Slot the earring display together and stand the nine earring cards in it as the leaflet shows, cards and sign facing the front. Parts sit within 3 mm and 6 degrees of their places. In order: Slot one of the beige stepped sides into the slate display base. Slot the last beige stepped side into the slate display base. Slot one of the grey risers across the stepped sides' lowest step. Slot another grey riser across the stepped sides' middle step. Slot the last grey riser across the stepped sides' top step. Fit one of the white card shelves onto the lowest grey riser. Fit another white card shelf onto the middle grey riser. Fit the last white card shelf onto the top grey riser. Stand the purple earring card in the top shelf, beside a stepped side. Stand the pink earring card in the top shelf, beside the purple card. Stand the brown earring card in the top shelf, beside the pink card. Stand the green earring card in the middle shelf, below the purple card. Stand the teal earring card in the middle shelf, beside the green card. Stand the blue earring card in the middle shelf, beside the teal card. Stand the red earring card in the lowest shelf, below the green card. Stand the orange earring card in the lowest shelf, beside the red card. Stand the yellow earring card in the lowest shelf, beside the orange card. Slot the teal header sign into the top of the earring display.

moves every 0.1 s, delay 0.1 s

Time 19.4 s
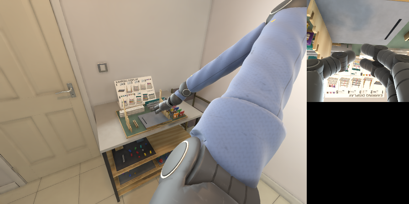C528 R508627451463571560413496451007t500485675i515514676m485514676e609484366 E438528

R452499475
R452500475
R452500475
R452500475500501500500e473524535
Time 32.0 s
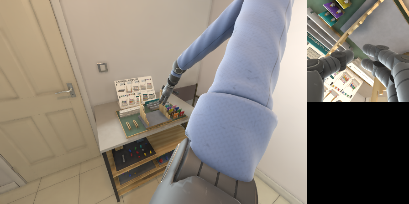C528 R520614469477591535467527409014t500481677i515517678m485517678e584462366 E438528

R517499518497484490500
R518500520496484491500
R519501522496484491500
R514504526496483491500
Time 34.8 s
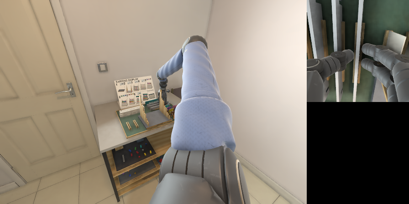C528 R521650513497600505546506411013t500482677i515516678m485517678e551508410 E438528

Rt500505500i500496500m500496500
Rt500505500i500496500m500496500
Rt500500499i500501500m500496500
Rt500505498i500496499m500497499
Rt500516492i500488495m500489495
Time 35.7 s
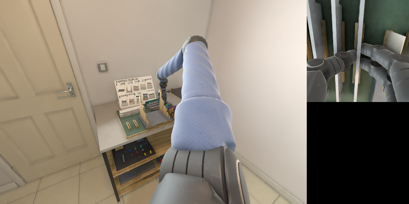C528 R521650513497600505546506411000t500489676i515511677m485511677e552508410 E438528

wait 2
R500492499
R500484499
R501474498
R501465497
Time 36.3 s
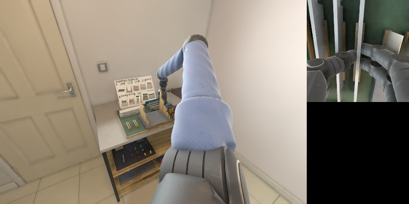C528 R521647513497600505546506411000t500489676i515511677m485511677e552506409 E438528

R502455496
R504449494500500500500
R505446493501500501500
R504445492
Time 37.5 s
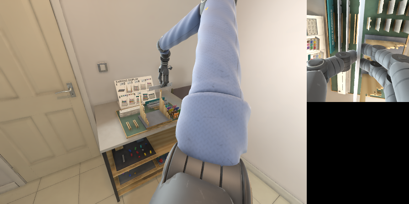C528 R519589499495599510546511412000t500489676i515511677m485511677e560468385 E438528

R499516454501500501500
R498527457
R497535461500500501500
R495538464500500501500
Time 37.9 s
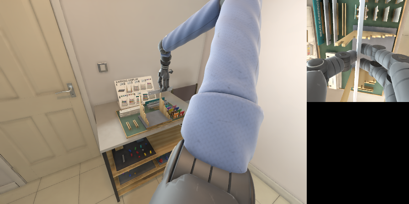C528 R518595481494599512546514412000t500489676i515511677m485511677e573465377 E438528

R496539465501500501500
R496539465
R496538464
R496536464501500501500
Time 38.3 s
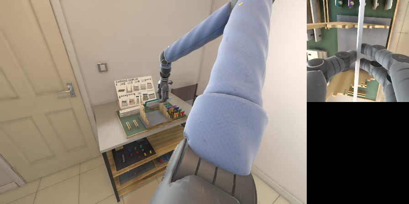C528 R516613466493599514546515413000t500489676i515511677m485511677e582471376 E438528

R496535466
R497533471
R499527481
R500520491500500500500
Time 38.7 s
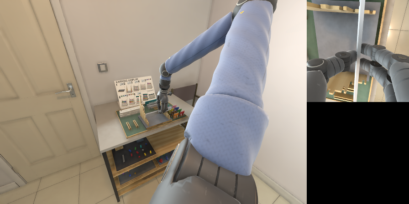C528 R514629452492599515546517413000t500489676i515511677m485511677e587476379 E438528

R500509497
R500501498
Rt500525487i500478490
hold
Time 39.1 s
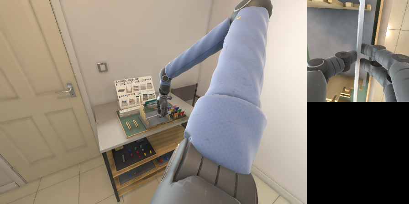C528 R514635450492599515546517413000t500489676i515511677m485511677e587479380 E438528

hold
R500500498499500500500
R500502497
R500504498499500500500
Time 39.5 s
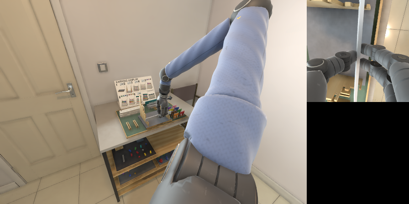C528 R514635449492599514546516413000t500489676i515511678m485511677e587480381 E438528

R500504498
R500502499
hold
hold
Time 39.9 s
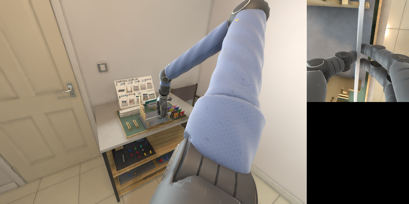C528 R514637449492599513546515412000t500489676i515511678m485511677e587481382 E438528

hold
R500503498
R500508499
R500507499
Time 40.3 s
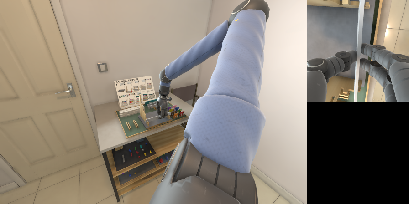C528 R514638449492599513546515412000t500489676i515511678m485511677e587481383 E438528

R501504499
R501501497500500499500
R501499497498500498500t500524487i500478489m500478489
R500499499494500497500
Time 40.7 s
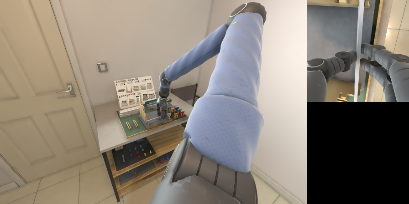C528 R514640449493599513546515412000t500489676i515511678m485511677e586483384 E438528

R499500501491500496500
R499502501491500496500
R499501501492500496500
R500499500
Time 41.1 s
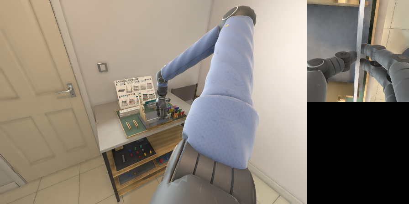C528 R514641449498600502546503411000t500489676i515511678m485511677e581485388 E438528

R500498499499500499500
hold
hold
R500499499
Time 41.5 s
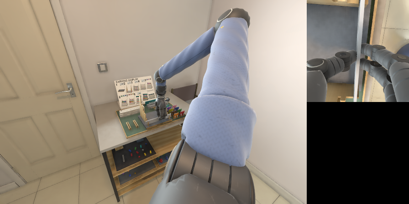C528 R514641449500600498546498411000t500489676i515511678m485511677e578486390 E438528

hold
R500499499
R500503499498500499500
R500507499497500498500
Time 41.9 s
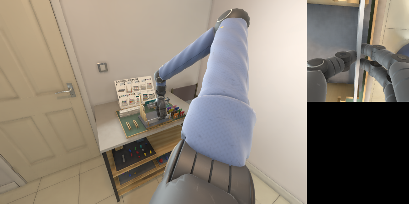C528 R514642449500600498546498411000t500489676i515511678m485511677e578486390 E438528

R500506499498500499500
R501503499
hold
hold
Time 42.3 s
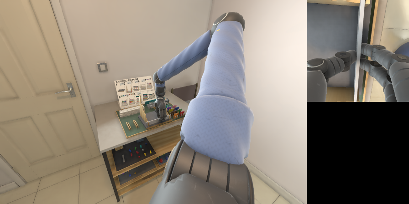C528 R514644449502600495546495412000t500489676i515511677m485511677e576489393 E438528

Rt500513494i500489495m500489495
Rt500501500i500499500m500499500
Rt500498500i500501500m500501500
Rt500497500i500502500m500502500
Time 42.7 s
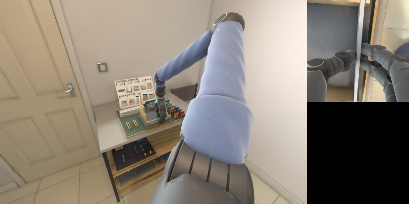C528 R514644450502600495546495412002t500488676i515512678m485512678e576489393 E438528

Rt500497500i500503500m500503500
R500499499t500497500i500504500m500504500
hold
Rt500497500
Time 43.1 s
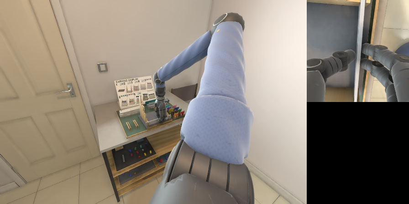C528 R514645450502600495546495412009t500484676i515516678m485516678e576489393 E438528

hold
Rt500498500i500501500
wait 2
R500488499m500501500e496496499
R500478501
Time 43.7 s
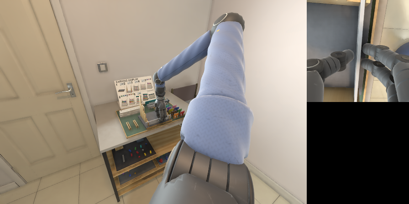C528 R514644449502600495546495412013t500481676i515517678m485517678e576489393 E438528

R500469505
R499466511
R499462521
R499460528501500501500
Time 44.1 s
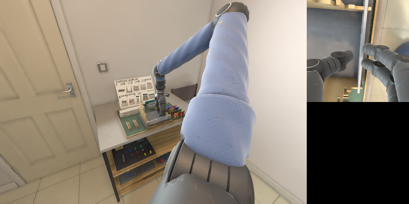C528 R514631454502600495546495412014t500481676i515518678m485518678e575482389 E438528

R499459531
R499458531
R499459531501500500500
R498458530502500500500
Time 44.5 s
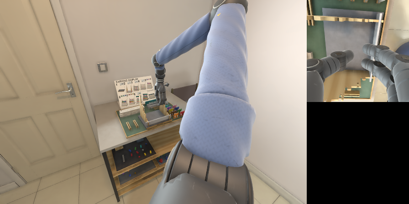C528 R513614468501600496546496411014t500481676i515517678m485518678e570476387 E438528

R499459531
R500460533502500501500
R503465536
R505470539502500500500
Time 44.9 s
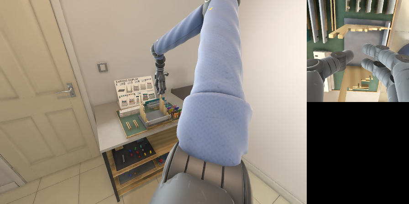C528 R513597483500600498546498411014t500481676i515517678m485518678e562471386 E438528

R508480543502500500500
R510492545502500501500
R512508542503500501500
R511522538
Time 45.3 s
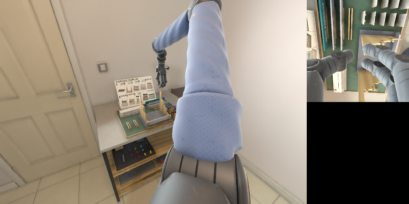C528 R516591503499600499546500411014t500481676i515517678m485518678e549473392 E438528

R508534529503500501500
R505543521
R502547515503500501500
R498548512503500501500
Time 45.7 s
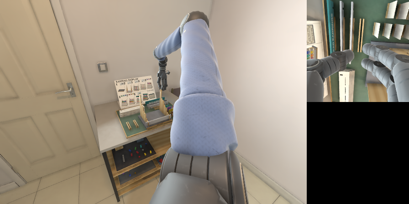C528 R519607515498600501546502411014t500481676i515517678m485518678e545486401 E438528

R497549508503500501500
R496549506
R496546505502500501500
R497541503
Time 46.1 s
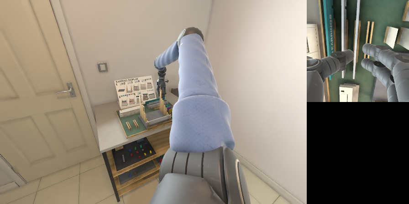C528 R517629520497600503546504411014t500481676i515517678m485518678e544500408 E438528

R499530500
R499518499
R499507498
R500501497
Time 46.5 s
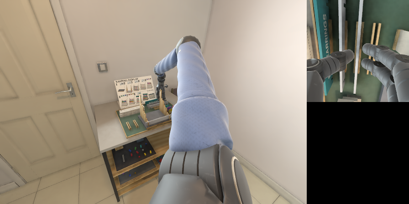C528 R516641521497600504546505411014t500481676i515518678m485518678e544508411 E438528

hold
R501498498501500500500
hold
R500498498
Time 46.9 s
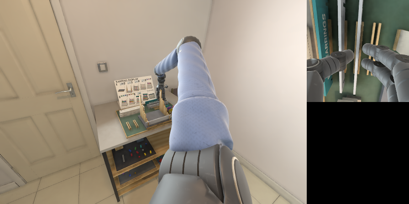C528 R517641521497600505546506412014t500481676i515518678m485518678e545508411 E438528

hold
hold
hold
R500497498
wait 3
R501507499
R501516499500501500500
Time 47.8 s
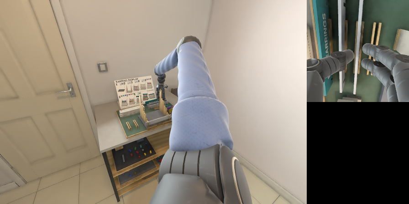C528 R516641521497600505546506412014t500481676i515517678m485518678e545508411 E438528

R501519499
R500515500
R501508499
hold
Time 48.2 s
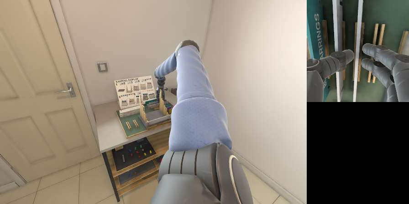C528 R516649521497600505545505411014t500481676i515518678m485518678e543513413 E438528

hold
Rt500503500i500496500m500496500
Rt500504500i500495500m500495500
Rt500504500
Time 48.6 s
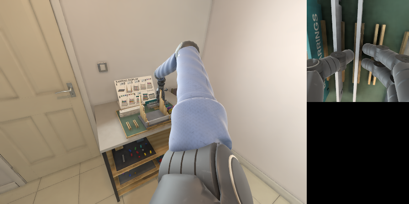C528 R517650521497600505545506411013t500482676i515517678m485517678e544513413 E438528

Rt500504500i500495500m500495500
Rt500504500i500495500m500495500
Rt500499500i500495500m500495500
Rt500505498i500496498m500496498
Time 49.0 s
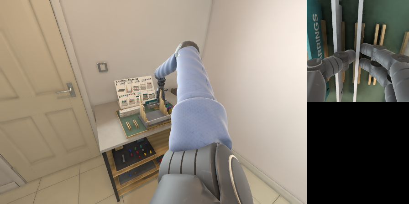C528 R517650521497600505545506411004t500486677i515512678m485512678e544513413 E438528

Rt500516492i500489494m500489494
Rt500526486i500482491m500483491
Rt500527485i500480490m500480490
hold
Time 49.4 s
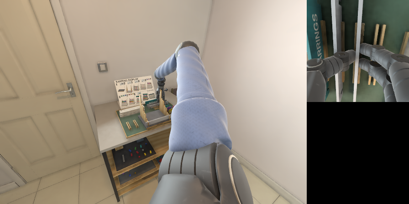C528 R517650521497600505545506411000t500487676i515510678m485510677e544514413 E438528

hold
hold
R500491498
R500484498
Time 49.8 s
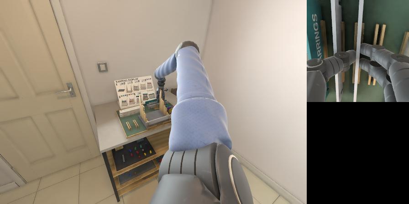C528 R517650521497600505545506411000t500488675i515510677m485510677e544514413 E438528

R500474498
R501467497
R501456495
R501449493
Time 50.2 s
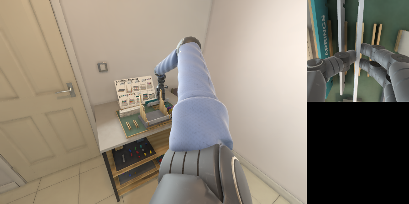C528 R517640521497600505545506411000t500488675i515510677m485510677e545508411 E438528

R501446492501500501500
R502446490
R502447487
R500447485500500500500e502477488
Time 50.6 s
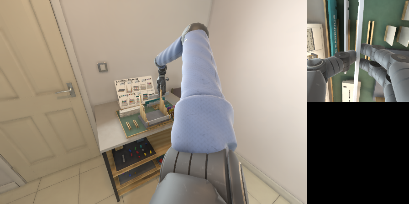C528 R517619518496600507545508411000t500488675i515510677m485510677e549494404 E438528

R499449480
R499453475501500500500
R498459467
R497466460500500500500
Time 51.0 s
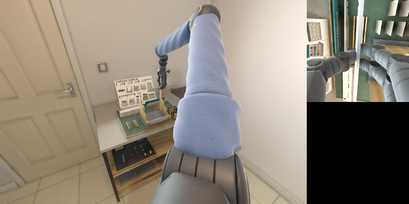C528 R517598511495600508545510411000t500488675i515510677m485510677e554480395 E438528

R496477455500500501500
R496488453
R496504454500500501500
R494519457501500500500t500524487i500479490
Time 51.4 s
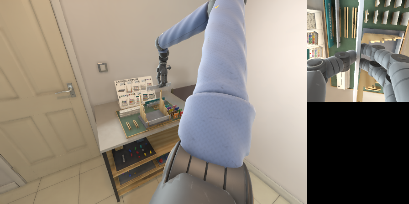C528 R515588493494599510545512412000t500488675i515510677m485510677e567469383 E438528

R493531461
R492537465500500501500
R491538466
R492538465500500501500
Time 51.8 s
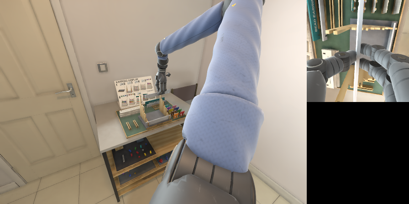C528 R512600476494599512545514412000t500488675i515510677m485510677e578472380 E438528

R493536467501500501500
R494535471
R496528481
R498521491
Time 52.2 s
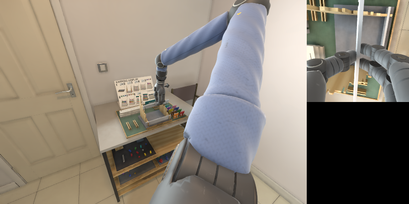C528 R509617463493599513545515412000t500488675i515510677m485510677e584478381 E438528

R499512496
hold
hold
hold
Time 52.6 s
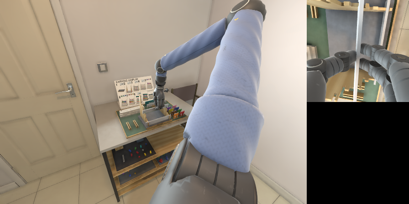C528 R509624460493599513545515412000t500488675i515510677m485510677e585481383 E438528

hold
hold
R501499500
hold
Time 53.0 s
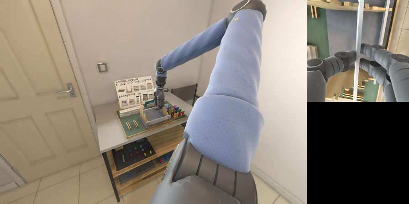C528 R509623460493599513545515412000t500488675i515510677m485510677e585481383 E438528

hold
hold
R500499498
R500501497499500499500
R500503498
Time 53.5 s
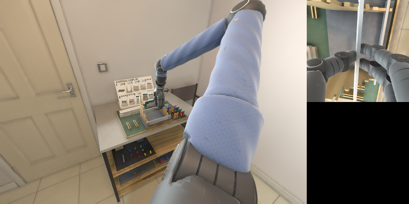C528 R509624460493599513545515412000t500488675i515510677m485510677e585481383 E438528

R500504499
R501503498
hold
R500498498
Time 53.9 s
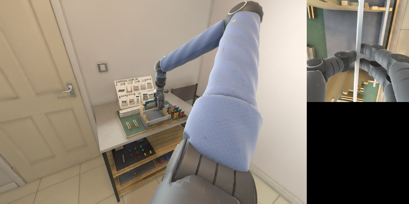C528 R509626460494599512545513412000t500488675i515510677m485510677e584482384 E438528

hold
hold
R500503499
R501508499
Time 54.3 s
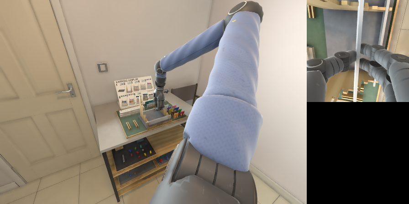C528 R509626460493599512545514412000t500488675i515510677m485510677e584482385 E438528

R501508499
R501504499
R500500498499500500500
R501499497498500499500
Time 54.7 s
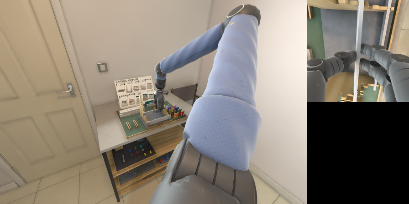C528 R509629460493599512545513412000t500488675i515510677m485510677e584484386 E438528

R500500499495500497500
R499500501492500495500
R498501502491500495500
R499501501492500496500
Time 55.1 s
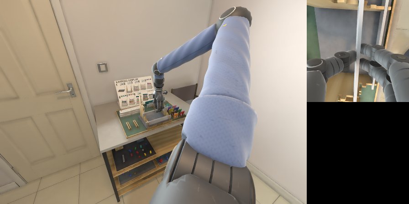C528 R509630460499600503546503411000t500488675i515510677m485510677e579485389 E438528

R500499499495500498500t500523488i500479489m500479490
hold
hold
hold
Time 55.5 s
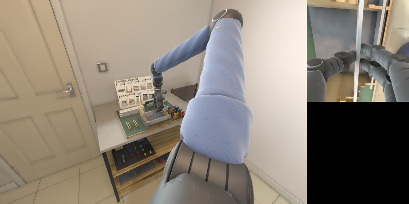C528 R509630460501600496546496411000t500488675i515510677m485510677e574486392 E438528

hold
R500504500498500499500
R500507500497500498500
R500507500
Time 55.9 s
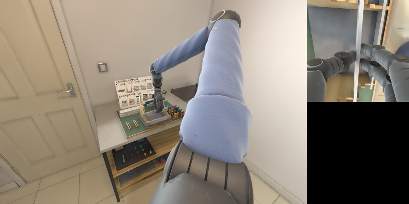C528 R509632461502600494546494411000t500488675i515510677m485510677e572487394 E438528

R500502500
R500499498500500500500
hold
R500499499
